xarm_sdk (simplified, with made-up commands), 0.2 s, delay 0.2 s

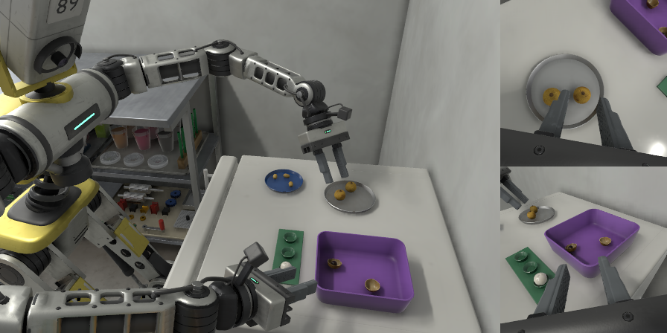R 610 -196 935, 59 72 -37, 80 -57 16, 38. L 650 153 912, 41 -46 -79, -74 -67 0, 36. Base. Camera 651 -635 1467, -22 80 -56, 97 24 -3
right.set_servo_cartesian([610.4, -196.4, 935.0, 156.3, -66.0, 76.3])
right.set_gripper_position(291)
left.set_servo_cartesian([649.6, 153.2, 912.5, 179.7, -37.9, -47.6])
left.set_gripper_position(277)
base.move(0.0, 0.0, 0.0)

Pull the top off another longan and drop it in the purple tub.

right.set_servo_cartesian([610.4, -196.3, 935.0, 156.3, -66.0, 76.3])
left.set_servo_cartesian([659.6, 142.0, 894.0, 179.8, -37.9, -54.9])
